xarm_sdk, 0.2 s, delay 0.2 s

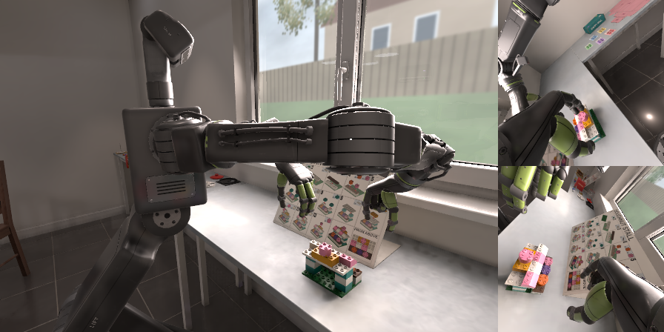R 521 -275 930, 0 0 -100, 5 100 0, 40, tips 15 9 125, 15 84 126, 6 43 74, -9 41 66, -21 39 60. L 320 -178 968, 1 0 -100, -27 96 0, 60, tips 15 -9 124, 23 -84 125, 6 -84 125, -10 -41 64, -22 -39 59. Base. Camera -19 -738 1234, 35 91 -22, 93 -37 -3
right.set_servo_cartesian([520.8, -275.1, 930.3, 180.0, 0.0, 177.0])
right.set_gripper_position(352)
right.move_thumb(14.9, 9.2, 124.6)
right.move_index(15.3, 84.4, 125.6)
right.move_middle(6.5, 43.4, 74.0)
right.move_ring(-9.5, 40.5, 65.6)
right.move_little(-21.3, 39.2, 59.8)
left.set_servo_cartesian([320.3, -177.9, 968.3, -179.8, 0.4, -164.2])
left.set_gripper_position(530)
left.move_thumb(14.9, -8.9, 124.3)
left.move_index(23.5, -83.8, 125.1)
left.move_middle(6.3, -83.8, 124.7)
left.move_ring(-10.3, -41.1, 63.6)
left.move_little(-22.0, -39.3, 58.8)
base.move(0.0, 0.0, 0.0)

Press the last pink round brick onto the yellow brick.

right.set_servo_cartesian([521.2, -275.2, 930.0, 180.0, 0.0, 177.0])
right.set_gripper_position(351)
right.move_thumb(14.9, 9.3, 124.6)
right.move_index(15.3, 84.6, 125.6)
right.move_middle(6.5, 43.2, 73.3)
right.move_ring(-9.5, 40.2, 65.3)
right.move_little(-21.2, 39.2, 59.9)
left.set_servo_cartesian([309.7, -168.0, 962.0, -180.2, 0.1, -164.3])
left.move_thumb(14.9, -9.0, 124.3)
left.move_index(23.5, -84.0, 125.1)
left.move_middle(6.4, -83.9, 124.7)
left.move_ring(-10.2, -40.0, 65.8)
left.move_little(-21.7, -39.4, 59.0)
base.move(0.2, -0.1, 0.0)
